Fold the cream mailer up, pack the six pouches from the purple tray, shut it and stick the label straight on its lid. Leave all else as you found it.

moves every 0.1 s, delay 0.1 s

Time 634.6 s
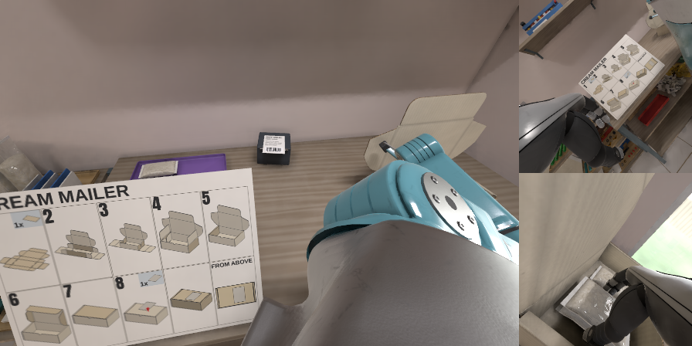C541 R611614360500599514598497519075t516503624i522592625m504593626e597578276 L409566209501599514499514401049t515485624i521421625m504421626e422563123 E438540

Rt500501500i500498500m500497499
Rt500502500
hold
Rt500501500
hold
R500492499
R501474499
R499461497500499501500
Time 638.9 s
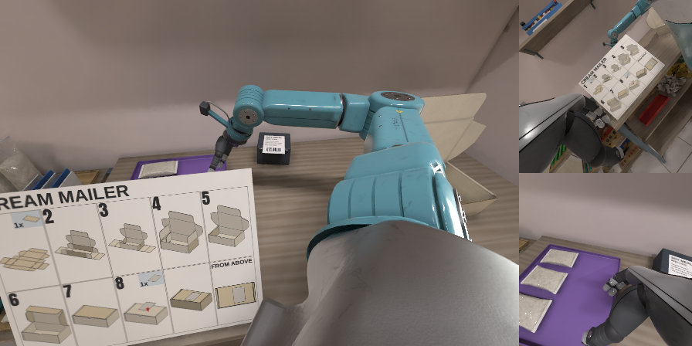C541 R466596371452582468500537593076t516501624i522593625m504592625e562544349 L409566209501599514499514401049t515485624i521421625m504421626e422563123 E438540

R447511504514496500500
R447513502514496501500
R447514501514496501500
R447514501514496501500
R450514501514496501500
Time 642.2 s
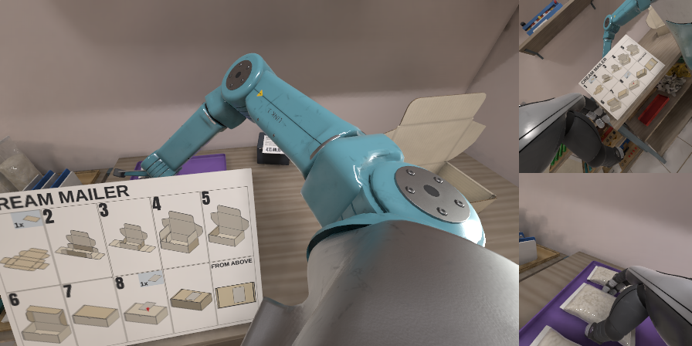C541 R416619376456590502489493599063t516509624i521586625m504589625e498535349 L409566209501599514499514401049t515485624i521421625m504421626e422563123 E438540

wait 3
R500500500
R500495500
R501489500
R506485500t503537488i499474494m500481497
R510479501t503521491i500479493m500486498
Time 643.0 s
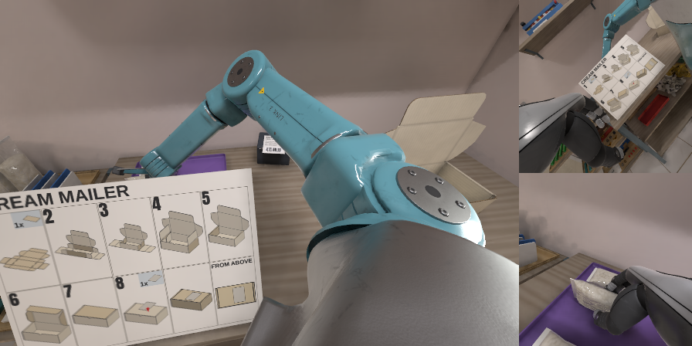C541 R416617376456590502489493599020t516536620i521568624m505575623e499533349 L409566209501599514499514401049t515485624i521421625m504421626e422563123 E438540

R514478500t503521492i500476492m500488499e518482504
R514480500t503522491e516483503
R509487500t503526489i499477492m500490498e511490502
Rt504529487i498477492m500489497
Ri498476492
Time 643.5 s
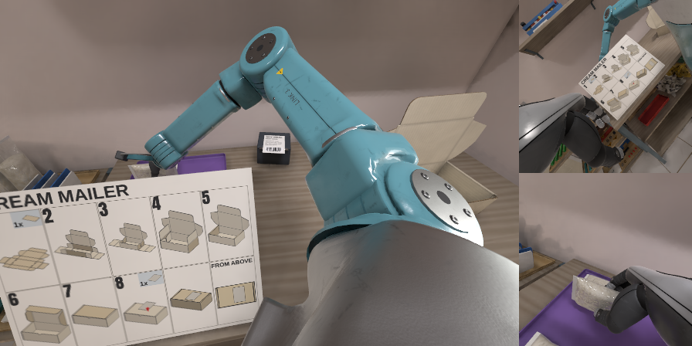C541 R423607376456590501489493599017t516535622i522565624m505568624e507526351 L409565209501599514499514401049t515485624i521421625m504421626e422562123 E438540

hold
R503499501499500500500
R521493501497501499500
R541487500494503498500
R551484500493504498500
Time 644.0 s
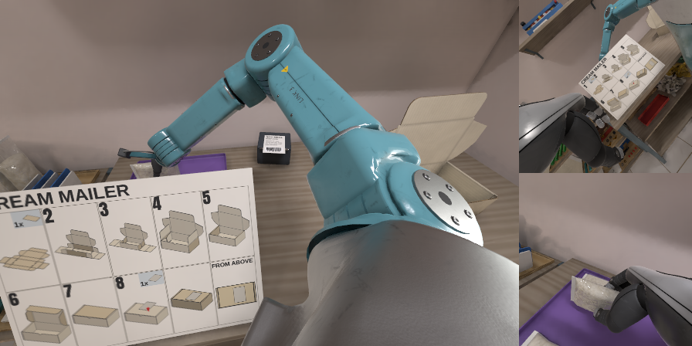C541 R426605376456590500489495599016t516535622i524564625m505568625e512525351 L409566209501599514499514401049t515485624i521421625m504421626e422562123 E438540

R551485500492504498500
R551486499492503498500
R551487499492503498500t504530486i496476490m500489496
R551489499491504499500
R548491498491504499500
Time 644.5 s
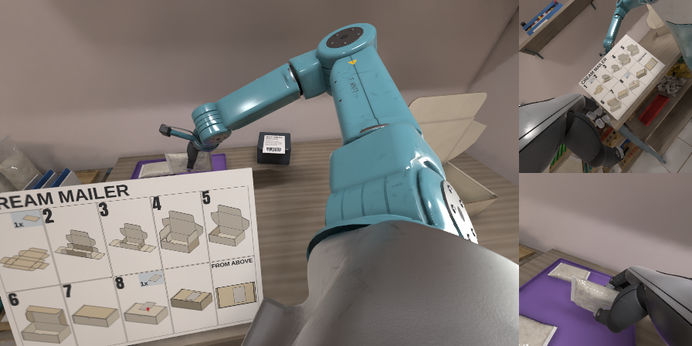C541 R454597375458590491496508600016t516535622i522565625m505568625e543526353 L409566209501599514499514401049t515485624i521421625m504421626e422563123 E438540

R546493496491503499500e555577483
R546494495490502500500e542582475
R550496496490503500500e533569469
R554497497490503500500e526552467
R555497497489504500500e524538467
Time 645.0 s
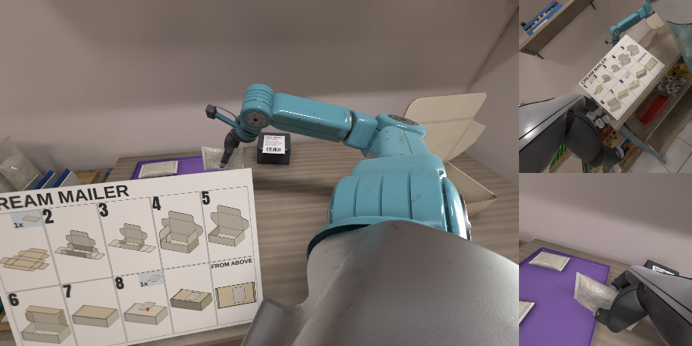C541 R476593373457588479501524597016t517535622i518565625m505566624e569562342 L409566209501599514499514401049t515485624i521421625m504421626e422563123 E438540

R555497496489504500500e523525469
R554497495491505500500e521519470
R554497493492506500500e519518469
R554497490494508500500e519514468
R554497488496510500500t502530486i502475490m500492497e526502464
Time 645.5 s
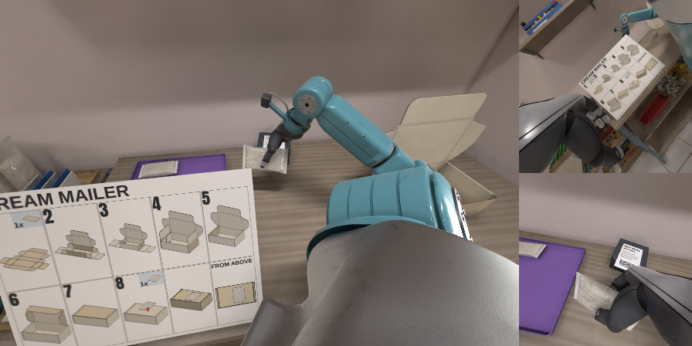C541 R507592369452581467509542590016t517535622i518565625m505566624e581577325 L409566209501599514499514401049t515485624i521421625m504421626e422563123 E438540

R553496486498512499500e531493460
R553495485500513499500e526495458
R552496484501514498500e523497454
R551496483502514498500e520494452
R552495483502514498500e514497453
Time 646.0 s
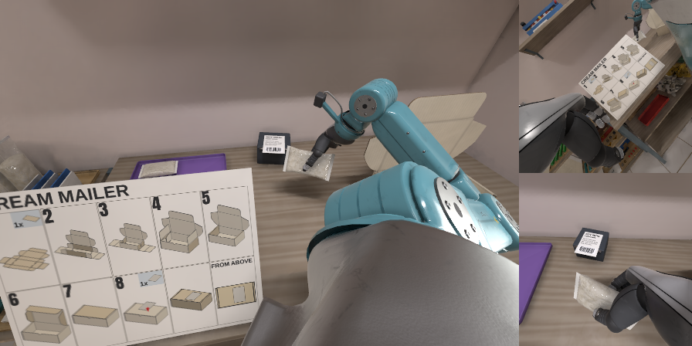C541 R535590362446581477529544585016t517535622i519565625m504566624e594577303 L409566209501599514499514401049t515485624i521421625m504421626e422563123 E438540

R552495483502515499500t501530486e507501455
R551496483502515499500e503503456
R550497483502514498500e500502461
R551498486502515497500
R551499490502516497500
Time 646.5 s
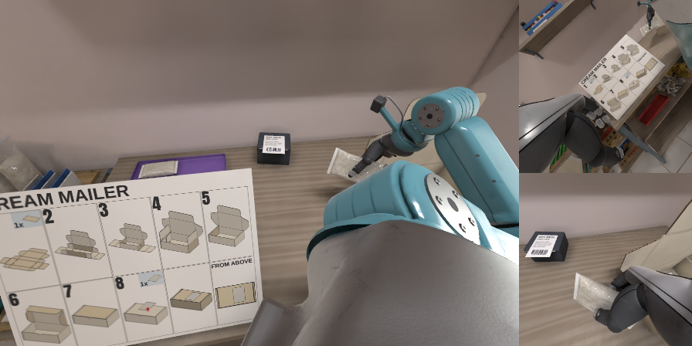C541 R563587353444583496552539576016t516535622i519565625m504566624e597578278 L409566209501599514499514401049t515485624i521421625m504421626e422563123 E438540

R551500495503516495500e496503480
R549501500503517493500e496505488
R545503504503517492500
R542504508503516492500
R541505510503516491500
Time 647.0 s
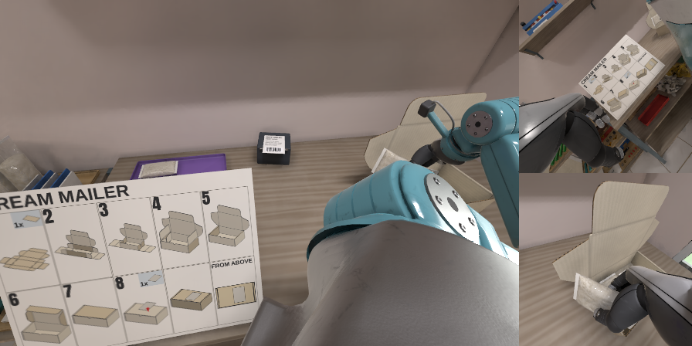C541 R590588351454587516576529558016t516535622i519565625m504566624e596579268 L409566209501599514499514401049t515485624i521421625m504421626e422563123 E438540

R540506512503517491500
R539506513504517490500t501529486i501475489
R539505513504516490500
R539506512504516491500
R539506513503516491500
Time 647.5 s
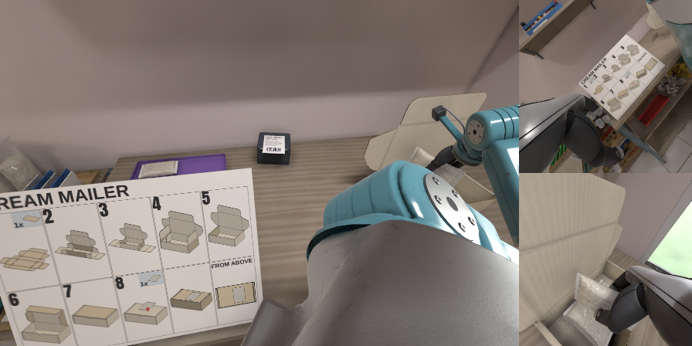C541 R613591358476592532594513533016t515535622i515565625m504566624e596578269 L409566209501599514499514401049t515485624i521421625m504421626e422563123 E438540

R537506513503515490500
R535506513504514490500
R528506511503510491500
R518505509502505493500
R508503506501501495500
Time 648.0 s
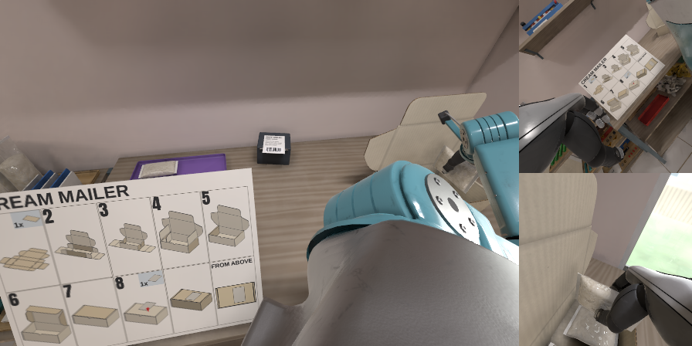C541 R633594363500592540600496508016t515534622i515565625m504565624e596579275 L409566209501599514499514401049t515485624i521421625m504421626e422563123 E438540

R503501503
Rt501529487i505474489
hold
hold
Rt503530486i499478491m500490496
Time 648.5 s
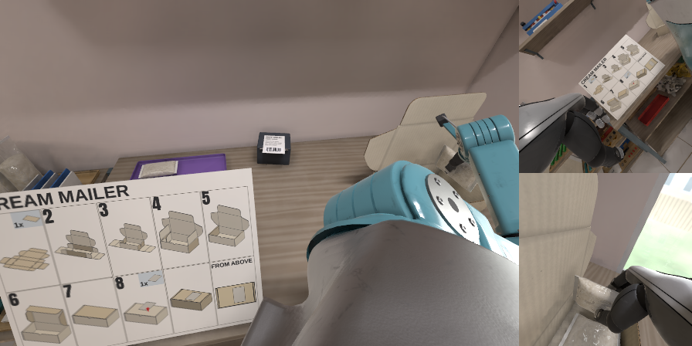C541 R636595365504591540599492507016t513534623i521564625m505567624e596579276 L409566209501599514499514401049t515485624i521421625m504421626e422563123 E438540

R500502501501500499500t506531486i498481492
R503512504503499493500
R505521508504498487500
R504525508504498485500t509531486i497481492
R503526505503499486500
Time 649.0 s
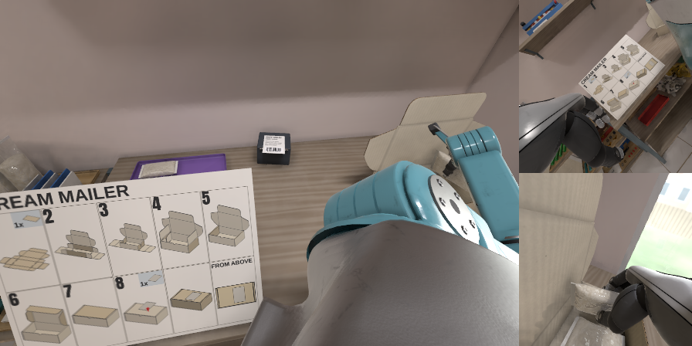C541 R637600367513589544598482508016t510534622i523562625m505567625e594583274 L409566209501599514499514401049t515485624i521421625m504421626e422563123 E438540

R502524503503500488500e488515495
R501522502502500490500
R500517501501500493500t509531485i499479491
R499513500501500497500
R500507500
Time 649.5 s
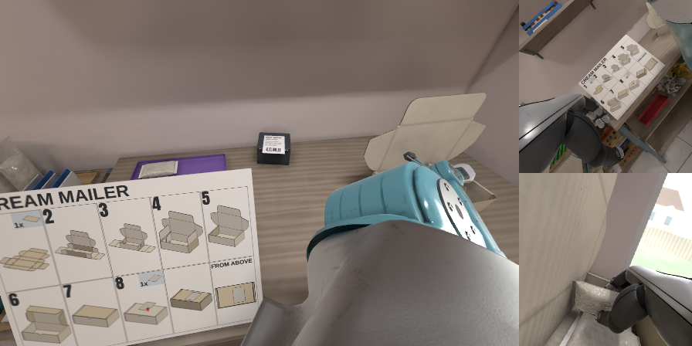C541 R639612369530583547592462508016t512534623i522563625m505567624e588591272 L409566209501599514499514401049t515485624i521421625m504421626e422563123 E438540

hold
hold
Rt508530486
Rt508529487i497479491
Rt504515495i498490497m500495498
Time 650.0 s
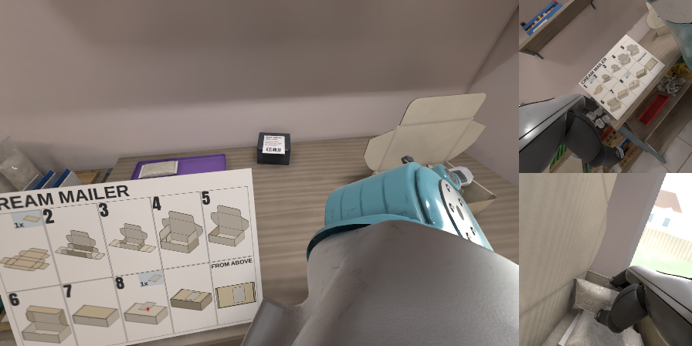C541 R639613369531582548592461508016t514534623i523564625m505567624e587592272 L409566209501599514499514401049t515485624i521421625m504421626e422563123 E438540

Rt499500500i501500500m500501500
Rt498499500i501500500m500502500
Rt499498500i501500500m500502500
Rt499498500i500501500m500502500
Rt500497499i501502499m500503500
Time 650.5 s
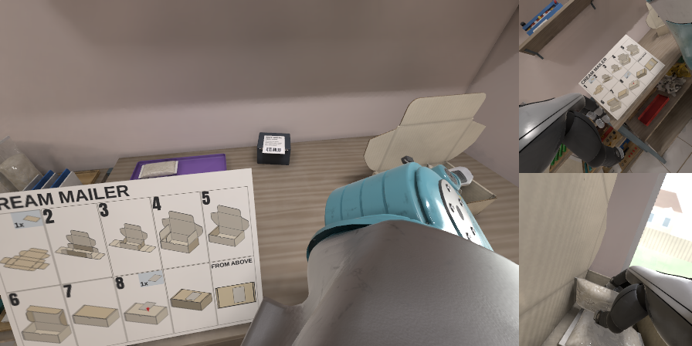C541 R639613369531582548592461508020t514532623i522566625m505569624e587592272 L409566209501599514499514401049t515485624i521421625m504421626e422563123 E438540

Rt500487501i500510500m500509501
Rt501478501i499515500m500514501
Rt501469501i498518501m500517501
Rt501463499i499517500m500518500
R499504500t500464497m499512500
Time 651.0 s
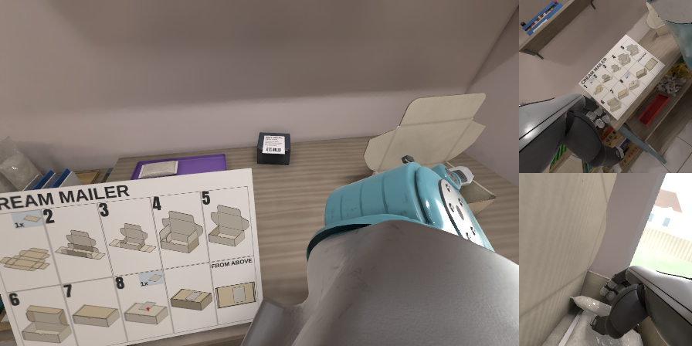C541 R639613369531582548592461508047t516520623i522581625m505583625e587592272 L409566209501599514499514401049t515485624i521421625m504421626e422563123 E438540

Rt498467495m499512499
Rt494474494m500511499
Rt494487496m500509499
R500500499499499501500t496509503i499500500
R498499498497498505500t498518505
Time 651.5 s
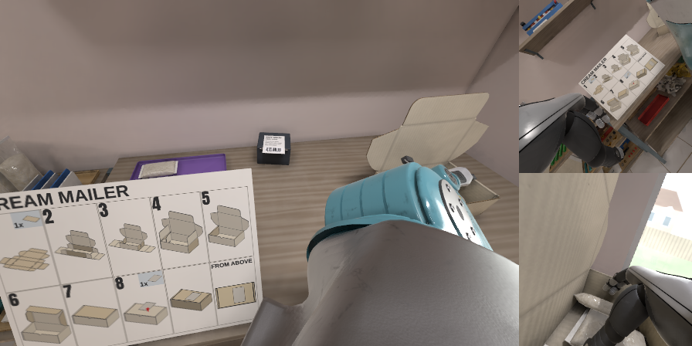C541 R638614369530583548592462508096t517481619i522592625m504596625e587592272 L409566209501599514499514401049t515485624i521421625m504421626e422563123 E438540

R497499497495498509500t499517504m500502500
R496499497495498511500t500513502m500500501
R495499497494497511500t500510501m500495501
R495499496494497511500t500504500m500493500
R495500496494497512500m500494500
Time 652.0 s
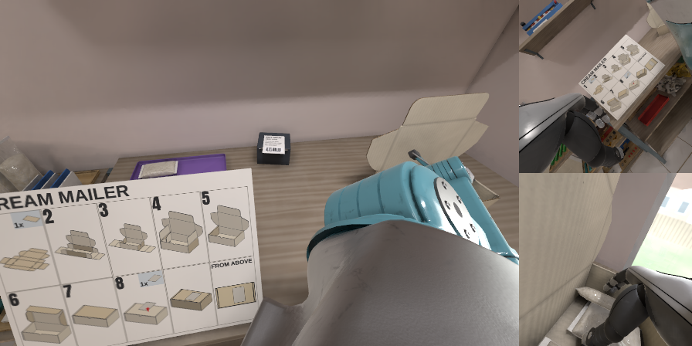C541 R636614367515590542596477514079t515501624i521592625m504598625e591588272 L409566209501599514499514401049t515485624i521421625m504421626e422563123 E438540

R495500497494497512500t500498500
R496501498496497509500
R498503499498499504500m499494500
Rm499492500
hold
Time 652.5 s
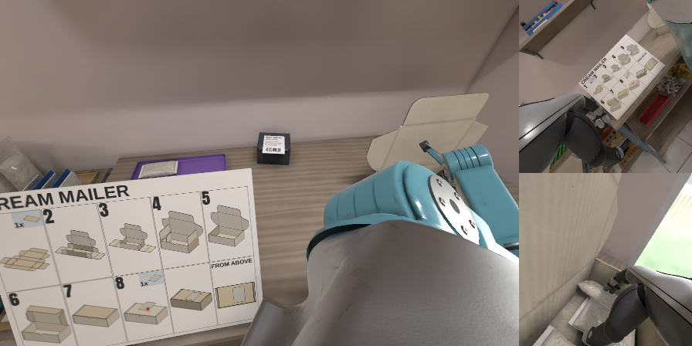C541 R634613366499594535598493520079t515501624i521592625m505597625e594583273 L409566209501599514499514401049t515485624i521421625m504421626e422563123 E438540

Rm499491501
hold
Rm499492501
Rm499492501
hold
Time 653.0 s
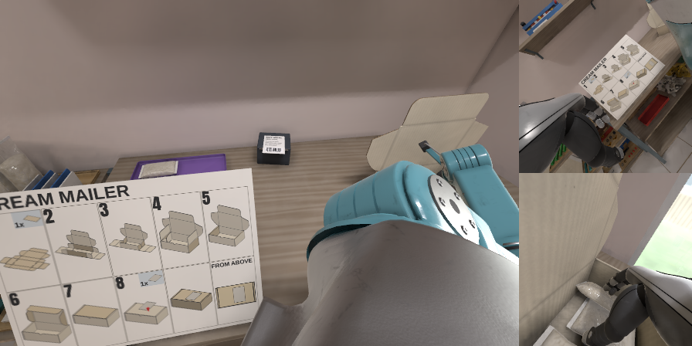C541 R634613366500594535598493520077t515501624i521592625m505593625e594583273 L409566209501599514499514401049t515485624i521421625m504421626e422563123 E438540

R500500501498500502500m498493501
R502494503496500503500e508488508
R501488504493500505500
R497483504490501507500m500500499
R492486503489500507500m501505499
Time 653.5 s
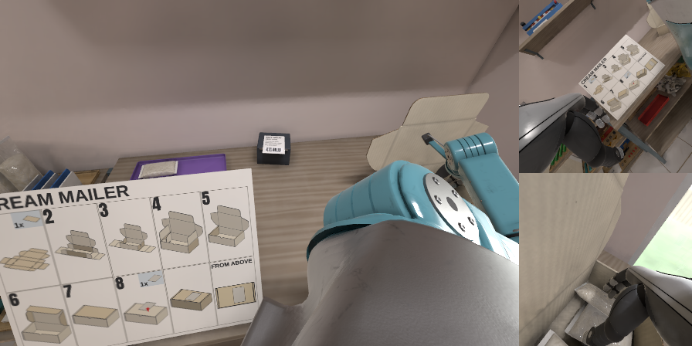C541 R634609367495596528598499520073t515501624i521592625m503587626e597579276 L409566209501599514499514401049t515485624i521421625m504421626e422563123 E438540

R491494503491500506500e503494517
R492501501495500504500m501504500e498504511
R493504500e496508505
R493503499e496507501
R493502498e498504499
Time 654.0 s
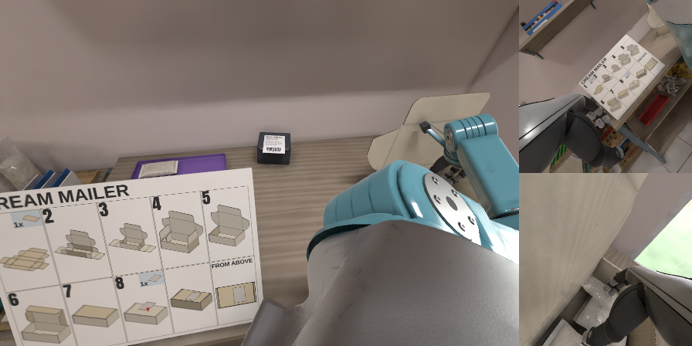C541 R629607367487598517598509519076t515501624i521592625m504592625e598576283 L409566209501599514499514401049t515485624i521421625m504421626e422562123 E438540

R492501498e498504498
R491501498
R490501498
R489501498
R488501497
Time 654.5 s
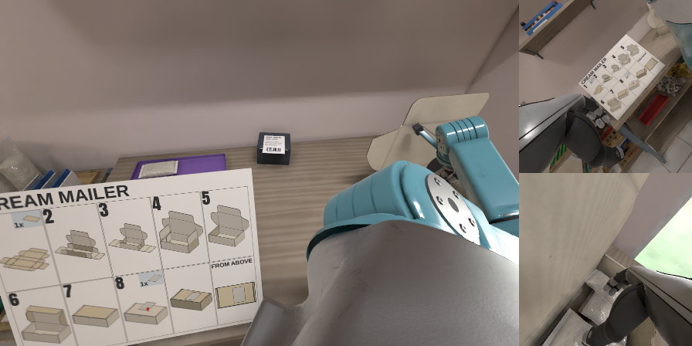C541 R624608366488598518598509519077t515501624i521592625m504593625e597578282 L409566209501599514499514401049t515485624i521421625m504421626e422563123 E438540

R487500497
R487500498
R488500498
R491500498
hold
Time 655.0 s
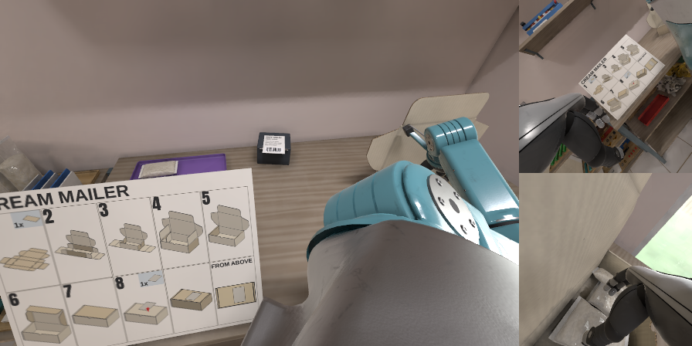C541 R618608365488598518598509519076t515501624i521592625m504593625e596580281 L409566209501599514499514401049t515485624i521421625m504421626e422563123 E438540

hold
R501499500t500501500i500499500
R508496500500500498500t500506500i500493500m500494500
R517494500501500497500t500512500i500488500m500488500
R520493501501499497500t500512500i500488500m500488500
